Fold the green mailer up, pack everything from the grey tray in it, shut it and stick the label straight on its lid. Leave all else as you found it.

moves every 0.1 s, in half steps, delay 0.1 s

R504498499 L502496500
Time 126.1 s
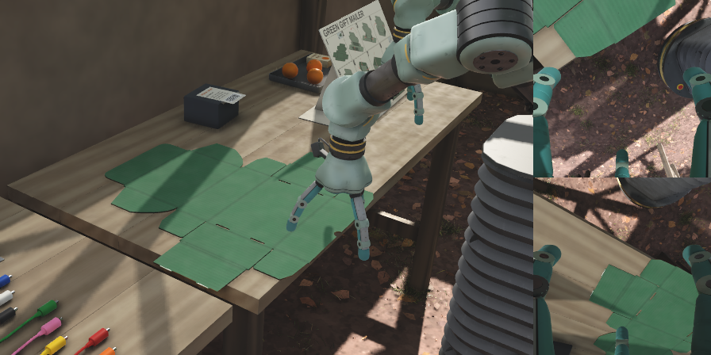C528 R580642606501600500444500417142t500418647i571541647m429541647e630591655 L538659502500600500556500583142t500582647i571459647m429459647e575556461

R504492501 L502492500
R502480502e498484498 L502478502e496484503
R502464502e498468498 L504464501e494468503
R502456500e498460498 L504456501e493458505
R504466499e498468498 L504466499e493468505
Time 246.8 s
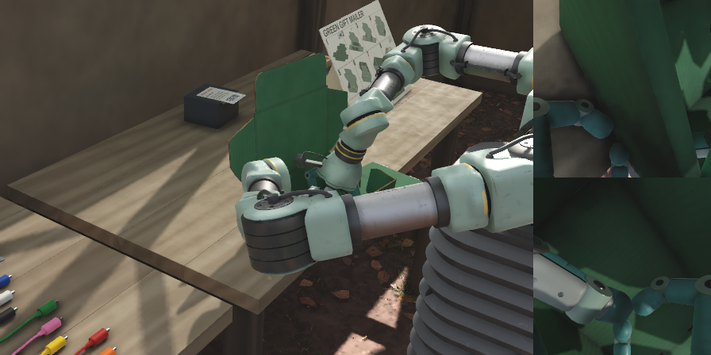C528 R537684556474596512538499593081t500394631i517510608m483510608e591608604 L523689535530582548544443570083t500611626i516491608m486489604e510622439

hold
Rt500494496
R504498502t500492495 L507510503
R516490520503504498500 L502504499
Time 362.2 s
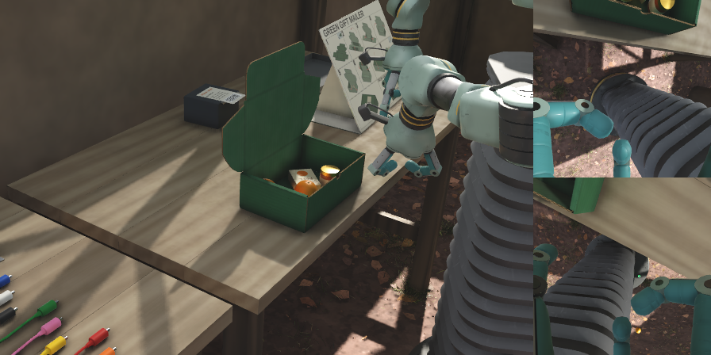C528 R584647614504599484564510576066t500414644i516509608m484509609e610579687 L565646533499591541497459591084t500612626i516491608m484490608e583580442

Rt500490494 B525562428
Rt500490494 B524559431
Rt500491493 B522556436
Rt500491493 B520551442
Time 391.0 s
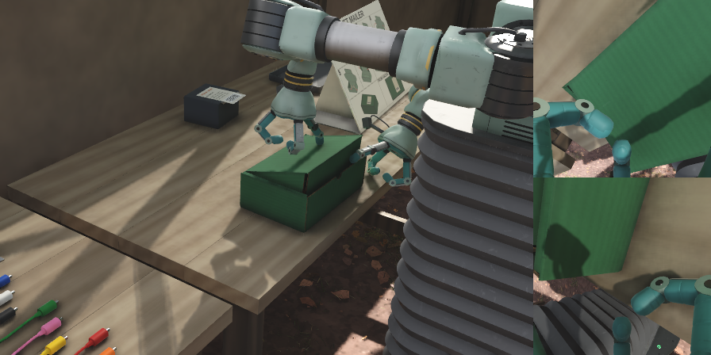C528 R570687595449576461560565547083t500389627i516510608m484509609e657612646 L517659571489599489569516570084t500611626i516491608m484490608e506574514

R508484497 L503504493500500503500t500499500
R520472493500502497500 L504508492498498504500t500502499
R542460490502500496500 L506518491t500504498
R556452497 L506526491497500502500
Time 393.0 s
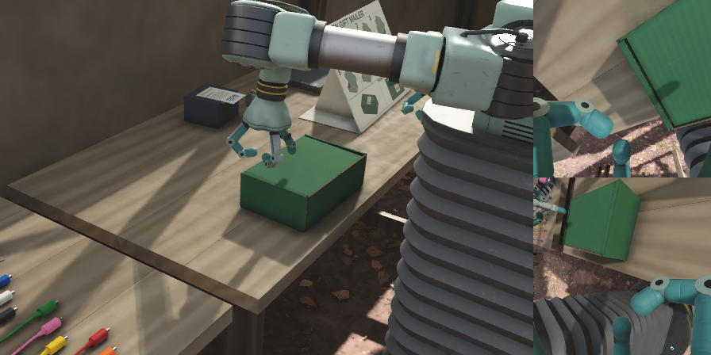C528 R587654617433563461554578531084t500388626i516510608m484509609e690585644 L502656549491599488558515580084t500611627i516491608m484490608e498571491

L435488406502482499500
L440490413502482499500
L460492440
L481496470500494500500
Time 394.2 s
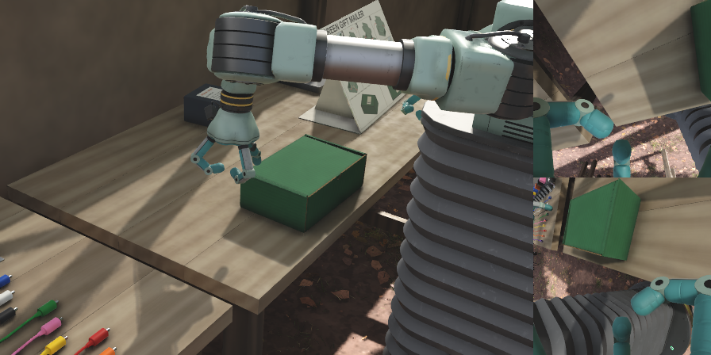C528 R588654617433563461554578531084t500388626i516510608m484509609e690585644 L488654529494599488546514587084t500611626i516491608m484490608e497569471

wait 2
Rt500502502i501501505m499501505
Rt500509508i510506523m490506523
Rt500519515i531518537m469518537
Rt500525517i546526532m454527531
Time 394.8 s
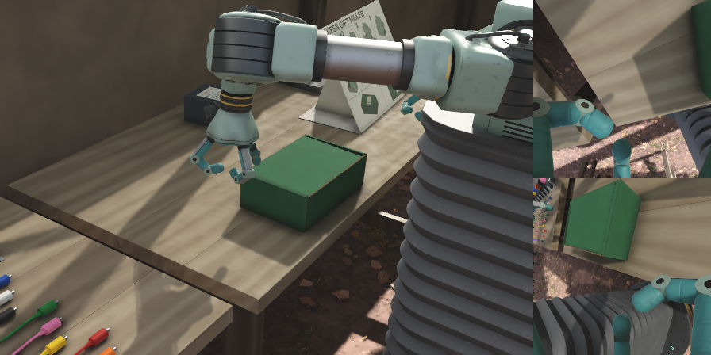C528 R587654617433563461554578531085t500391629i518511616m482510617e690585644 L488654529494599488546514587084t500611626i516490608m484490608e497569471

Rt500521512i541523515m459524515
Rt500512506i524513502
Ri512507498m488507498
hold
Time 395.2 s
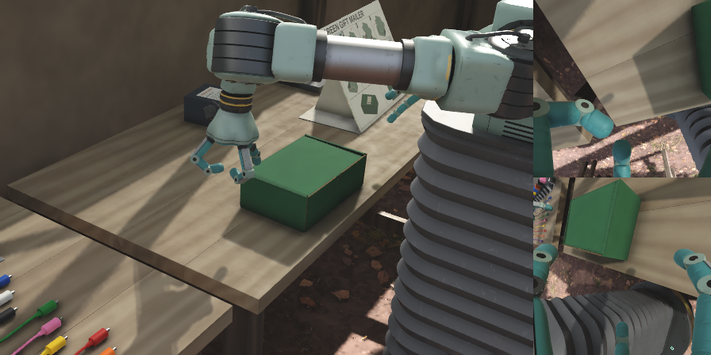C528 R587654617433563461554578531139t500417646i565537648m435538648e690585644 L488654529494599488546514587084t500611626i516490608m484490608e497569471

hold
R462494512498508511500t500507501i495498500m504497500
R421490527495516521500t500515500i489494500m511494500
R391486541495524528500t500513500i490494500m510494500
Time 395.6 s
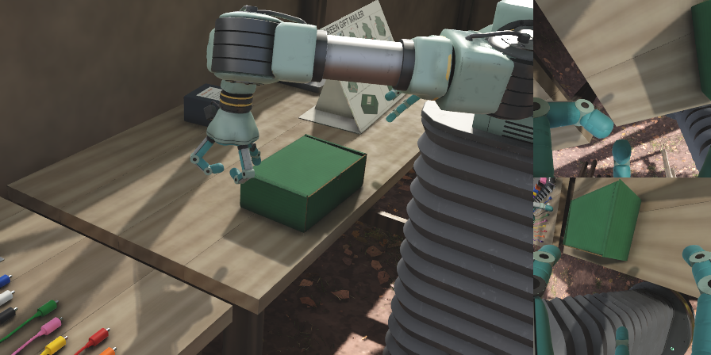C528 R586654617431562461554579530142t500419647i569540647m431540647e690585644 L488654529494599488546514587084t500611626i516491608m484490608e497569471

R386486547494526529500t500509500i491494500m510495500
R388484550495530528500t500505500i490494500m510494500
R391486553495532528500t500504500i490494500m510494500
R392486555495534528500t500505500i490495500m510494500
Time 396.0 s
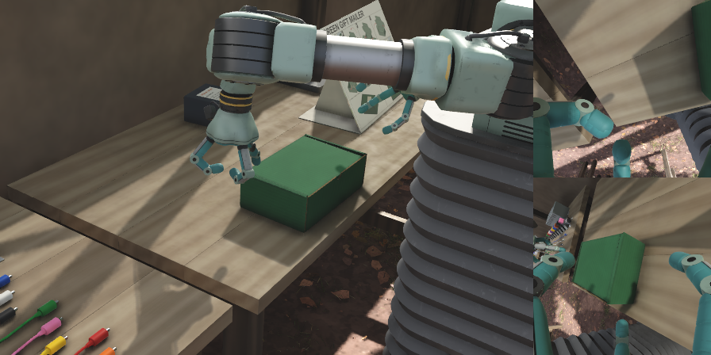C528 R566651625417548470544588520114t500434647i556532647m444532647e679594647 L488655529494599488546514587084t500611626i516491608m484490608e497569471

R394488558494536526500t500506500i490494500m510494500
R396490562495538523500t500508500i490494500m510494500e409522513
R400492564498540521500t500509500i490494500m510494500
R406498565498542518500t500509500i490494500m510494500
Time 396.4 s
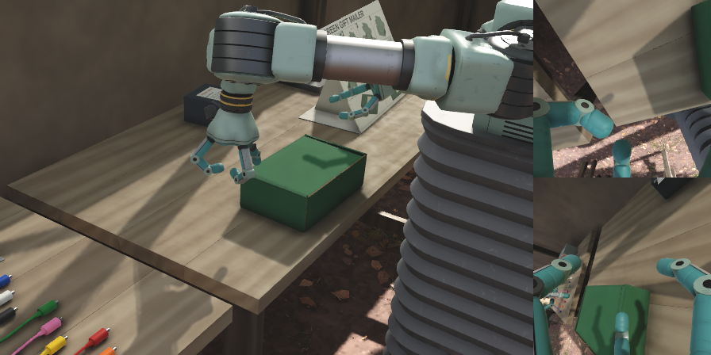C528 R547649636406533487532594508090t500442647i543525647m457525647e665599650 L488654529493599488546514587084t500611626i516491608m484490608e497569471

R412502563497544517500t500509500i489494500m510494500
R419506562498544514500t500508500i489494500m511494500
R424510559498544511500t500511500i489494500m511494500
R432516556499546508500t500512500i489494500m511494500
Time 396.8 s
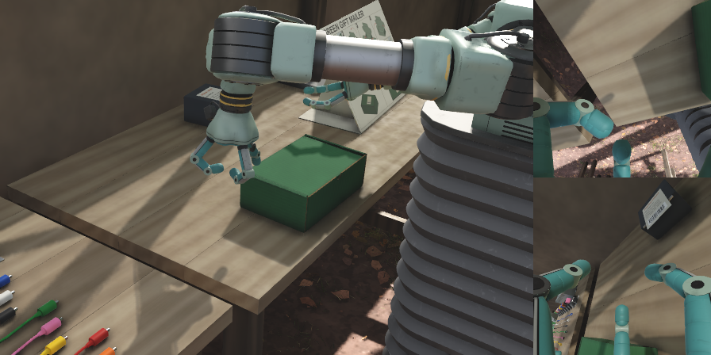C528 R530649648403523511523597500064t500453647i531518647m468518647e650604649 L488655529494599488546514587084t500611626i516491608m484490608e497569471

R438520551498546504500t500513500i489494500m511494500
R446524546498546501500t500513500i495497500m505497500
R455524537497544500500t500513499i496497499m505497499
R472518523499532498500t500507499m502499499
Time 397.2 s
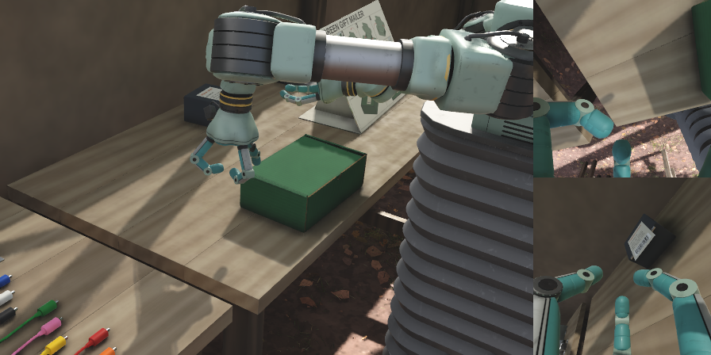C528 R519653658409520536519598493035t500468647i520511647m480512647e636610646 L488655529494599488546514587084t500611626i516491608m484490608e497569471

R488510511t500503498i493496497m507496497
Rt500503500i499500500m501499500
Rt500503501
hold
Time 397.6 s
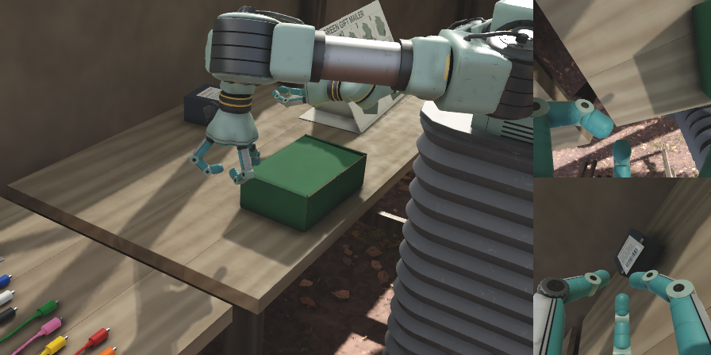C528 R515656662415521548518598490024t500476646i515509645m485509645e629614643 L488655529494599488546514587084t500611626i516491608m484490608e497569471

Rt500501500i499499500m501499500
Rt500504498i493496497m506496497
Rt500502500i500500501m499501500 B503500500
Ri502501501 B512500500
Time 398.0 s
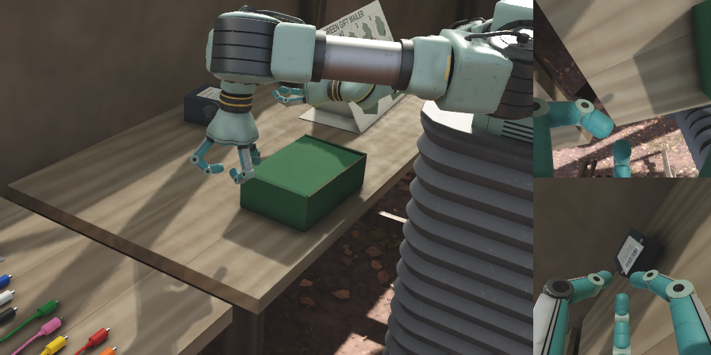C528 R515656662415521548518598490021t500479646i515509646m485508646e629614643 L488654529494599488546514588084t500611626i516491608m484490608e497569471

B522500500
B527501500
B523501500
B513500500
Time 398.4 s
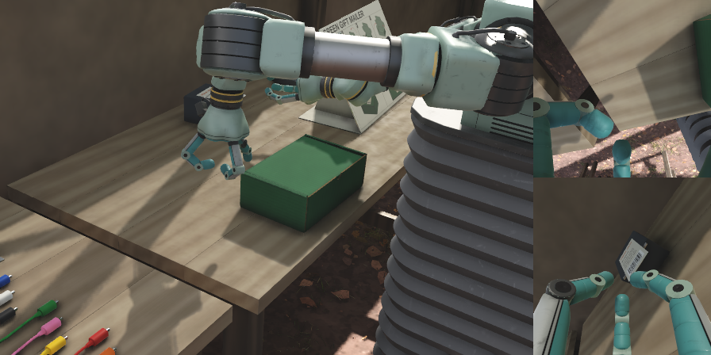C528 R509655666415521548518598490023t500480647i517510647m483510646e622614647 L482654533493599488546514588084t500611626i516491608m484490608e490569476

R511488492
hold
hold
hold
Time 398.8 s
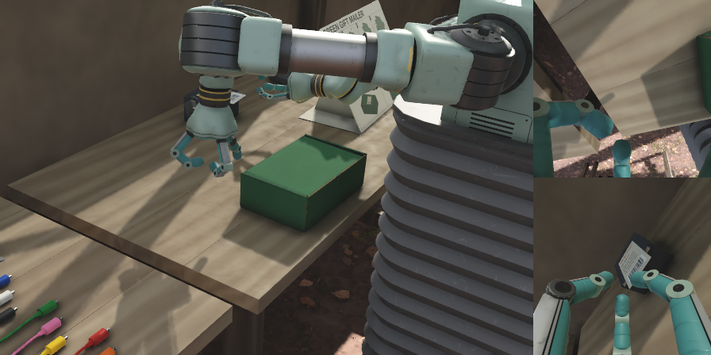C528 R506655668415521548518598490024t500480647i517510647m483510646e621613650 L479654535494599488547514587084t500611626i516491608m484490608e488569476

hold
hold
hold
hold
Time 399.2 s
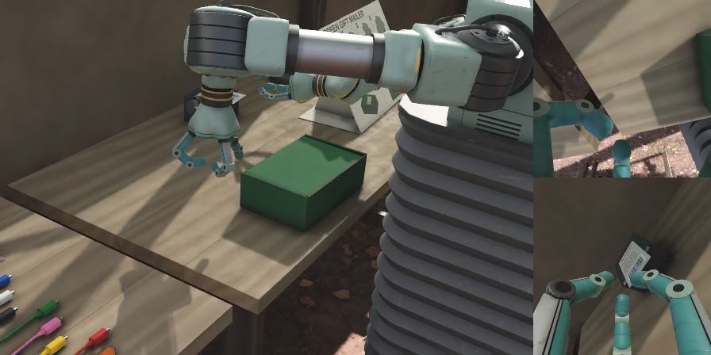C528 R506656668415521548518598490024t500480647i517510647m483510646e620614649 L479655535494599488546514588084t500611626i516491608m484490608e488569477

hold
hold
hold
hold
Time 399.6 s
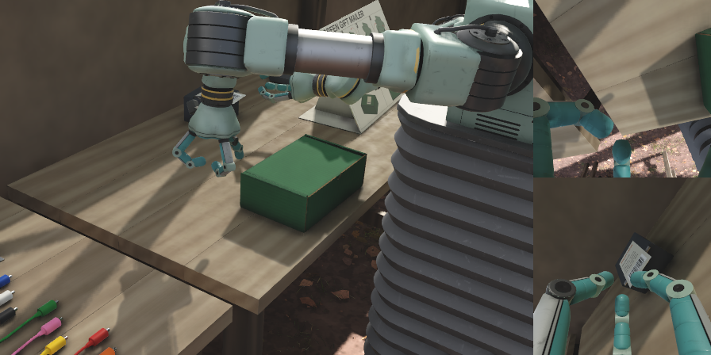C528 R506655668415521548518598490024t500480647i517510647m483510646e620614649 L479654535493599488546514588084t500611626i516490608m484490608e488569477

R487528506
R476554515
R465574520
R460570523
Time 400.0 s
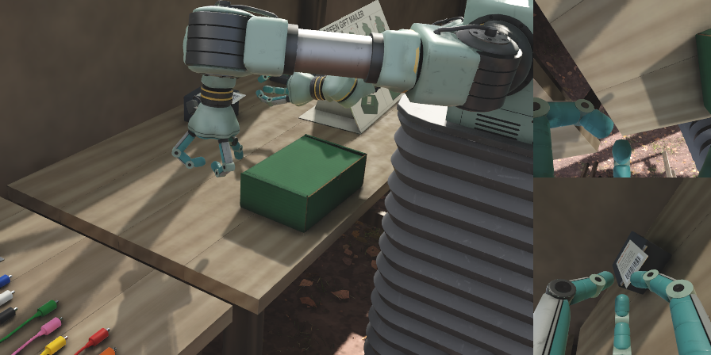C528 R504660669415521548518598490024t500480647i517510647m483510646e618616647 L479655535494599488546514588084t500611626i516491608m484490608e488569477

R457552523
R456532524
R457514523
R462504522
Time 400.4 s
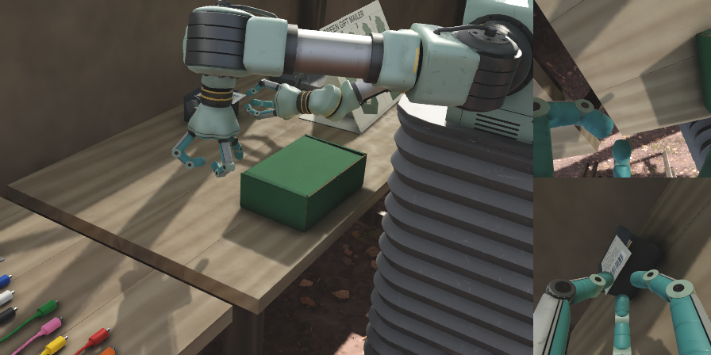C528 R496670673415521548518598490024t500480647i517510647m483510646e608622640 L479655535494599488546514587084t500611626i516491608m484490608e488569477

R467498519
R472496515
R481496508
hold
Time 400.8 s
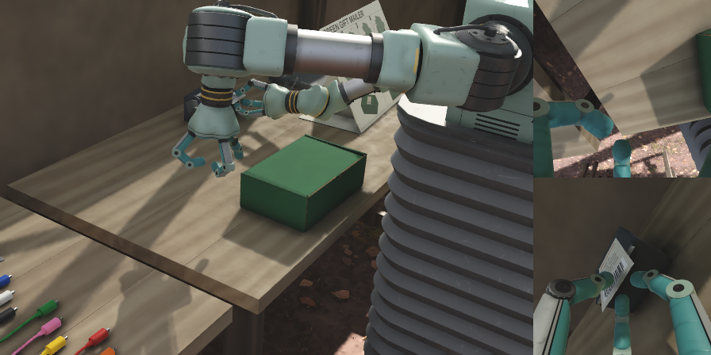C528 R490671677415521548518598490024t500480647i517510647m483510646e600623635 L479655535494599488546514587084t500611626i516491608m484490608e488569477

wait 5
R503494498
hold
hold
R504494499
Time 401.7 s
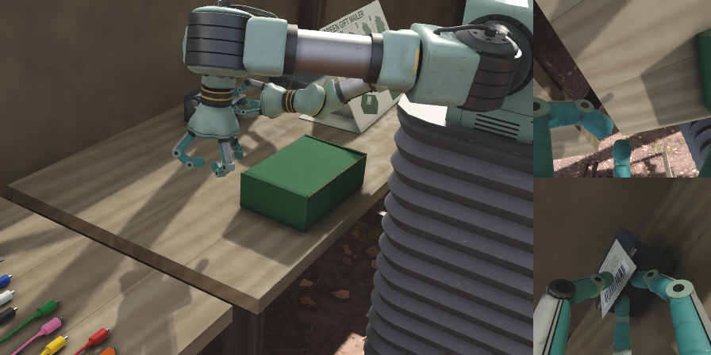C528 R488671678415521548518598490024t500480647i517510647m483510646e598623634 L479655535494599488546514588084t500611626i516491608m484490608e488569477

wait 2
Rt500504500i496498500m503498501
Rt500505500
Rt500505500i495497500m504498500
Rt500505500i495497500m505497500
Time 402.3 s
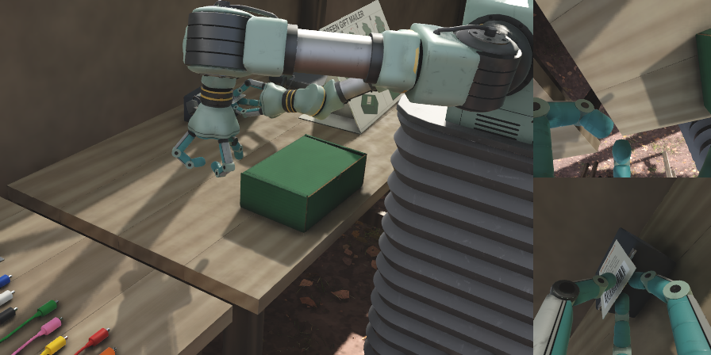C528 R488671678415521548518598490017t500484647i514508647m485509647e598623634 L479655535494599488546514588084t500611626i516491608m484490608e488569477

Rt500505500i495497500m505497500
Rt500505500i495497500m505497500
Rt500501500i495497500m505497500
Ri495497499m505497499
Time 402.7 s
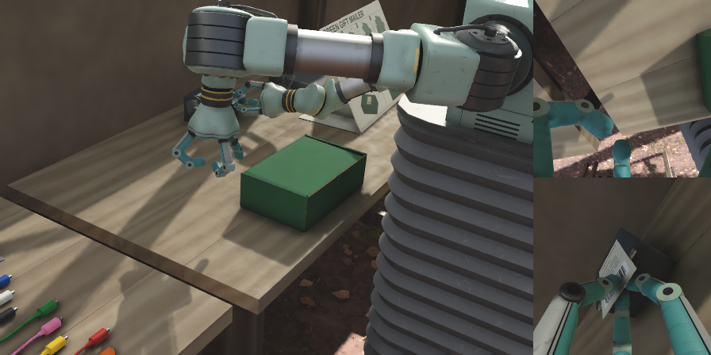C528 R488671678415521548518598490006t500489647i509505647m490506647e598623634 L479655535494599488546514588084t500611626i516491608m484490608e488569477

Ri496497499m505497499
Rt500505498i496498497m504498497
Rt500510496i490495494m510495494
Rt500514492i485492489m515492489
Rt500514492i484491489m515492489
Rm515492490
R505494497t500513493
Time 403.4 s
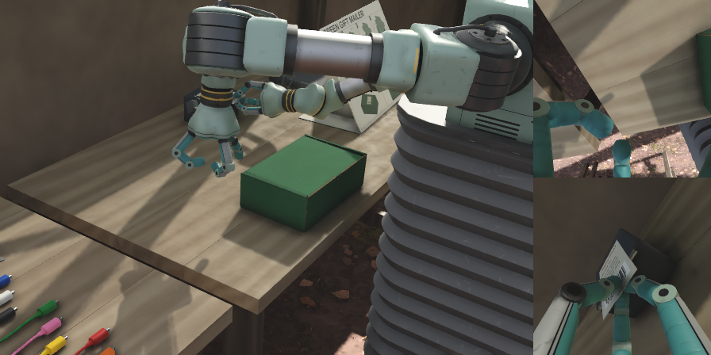C528 R488671678415521548518598490000t500491646i505503646m494503645e598623634 L479655535494599488546514588084t500611626i516491608m484490608e488569477

R507484495
R505470497
R507454495
R507440495 L503496498
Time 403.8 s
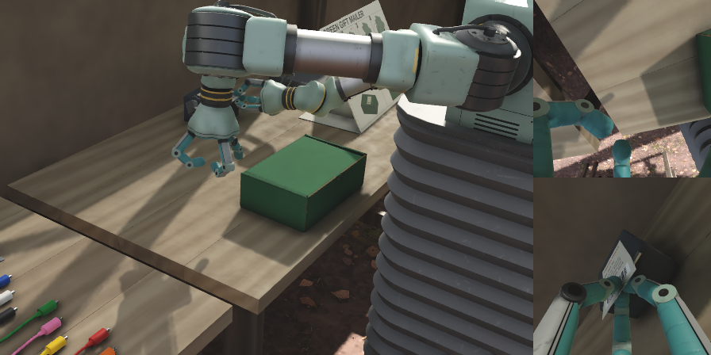C528 R488669678415521548518598490000t500491646i505502646m494503646e599622636 L479655535494599488546514587084t500611626i516491608m484490608e488569477

R508430494
R507422495e513448535
R507422495
R507424495
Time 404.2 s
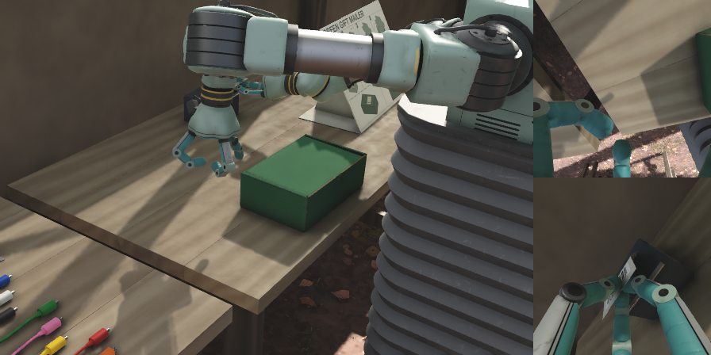C528 R489657677415521548518598490000t500491646i505502646m494503646e603615642 L479654535494599488546514588084t500611626i516491608m484490608e488569477

R505446497
hold
hold
hold
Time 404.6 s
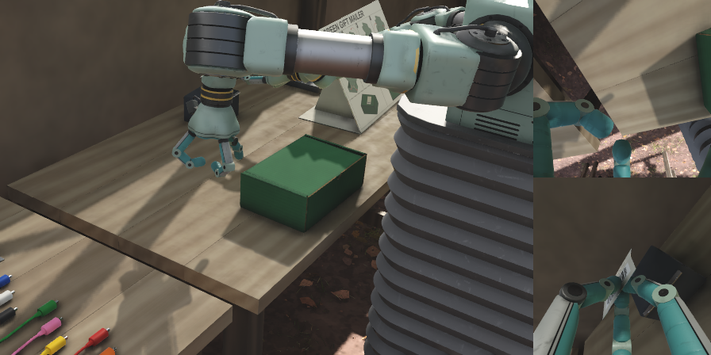C528 R490649677415521548518598490000t500491646i505502646m494503646e605608646 L479654535494599488546514588084t500611626i516491608m484490608e488569477

hold
hold
hold
R503498500
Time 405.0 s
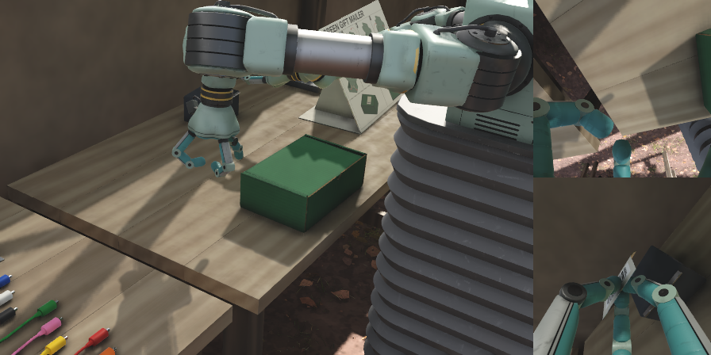C528 R490649677415521548518598490000t500491646i505502646m494503646e605608646 L479654535494599488546514587084t500611626i516491608m484490608e488569477

hold
hold
hold
B499500500
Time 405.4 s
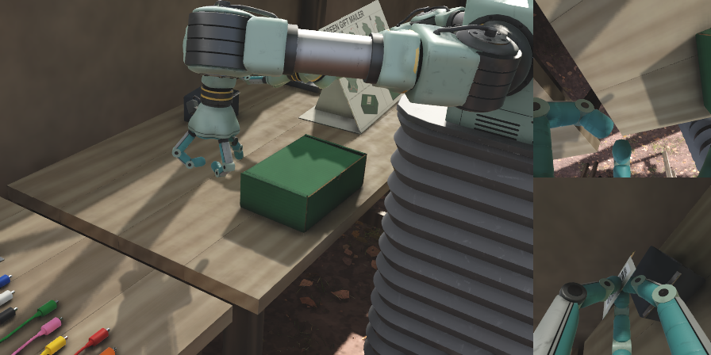C528 R490649678415521548518598490000t500491646i505502646m494503646e605608646 L479654535494599488546514587084t500611626i516491608m484490608e488569477

B491500500
B477500501
B461499501
B450499501
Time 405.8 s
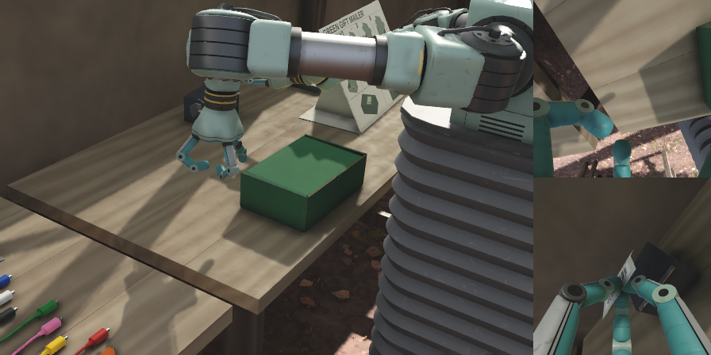C528 R493651675415522548519598489000t500491646i505502646m494503646e609608644 L483655532494599488546514588084t500611626i516491608m484490608e491569474

B446499501
B450499502
B460499501
B475499501
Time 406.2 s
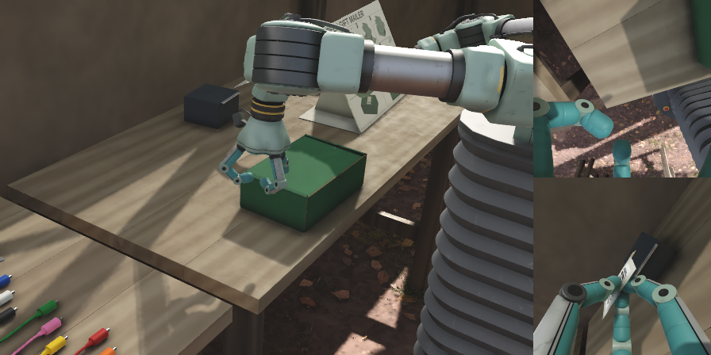C528 R514647660414520548517598490000t500491646i505502646m494503646e627608632 L504653518493599489546513588084t500611626i516490608m484490608e510569461

hold
hold
hold
hold
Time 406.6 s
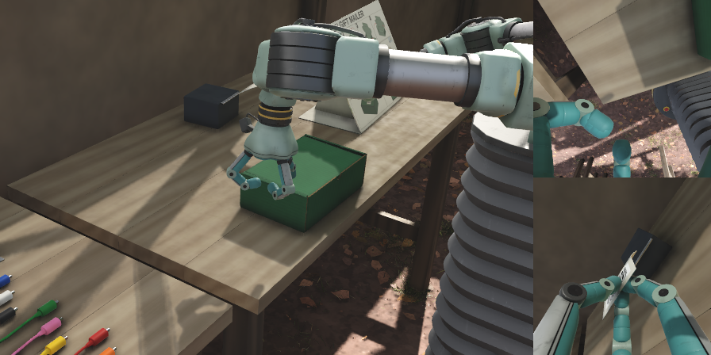C528 R515650659415521548519598490000t500491646i505502646m494503646e630608628 L505655517494599488546514588084t500611626i516491608m484490608e515569459

hold
R511486492
hold
hold
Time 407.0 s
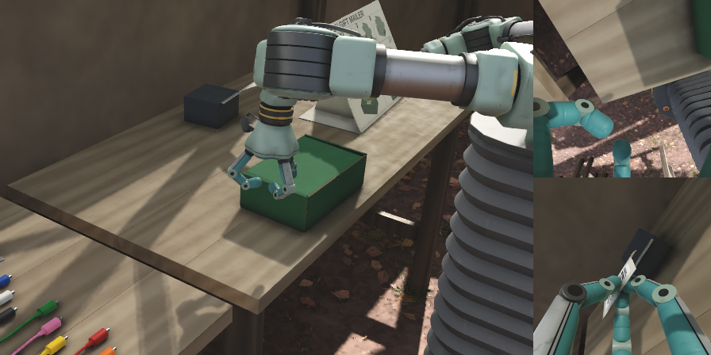C528 R516649659415520548518598490000t500491646i505502646m494503646e631608629 L506654516493599488546514588084t500611626i516491608m484490608e515569458

hold
hold
hold
hold
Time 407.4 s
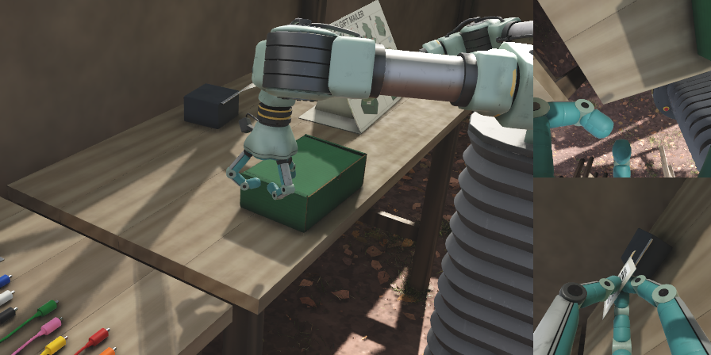C528 R515649659415521548518598490000t500491646i505502646m494503646e631608628 L505655517494599488546514588084t500611626i516491608m484490608e515569458

R514494458500502500500 L500498510
R523494418500504500500 L492500523500498500500
R530496386500506500500 L489502532502498499500
R533494379500508500500 L487502534502496499500
